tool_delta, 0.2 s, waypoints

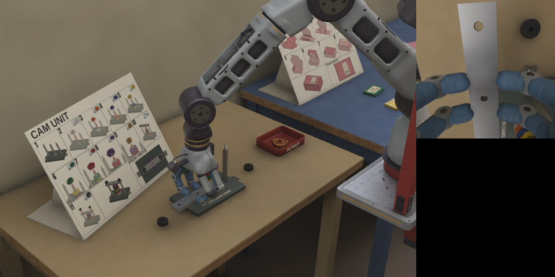R -21 876 1256, 0 100 0, -73 0 69, 23, tips 18 -21 129, 18 17 130, -18 19 130, -18 -20 130. Base. Camera 1746, 0 49 87, 100 -1 0

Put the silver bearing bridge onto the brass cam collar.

R468521464500500501485t500508496i500485492m500483491r500518491
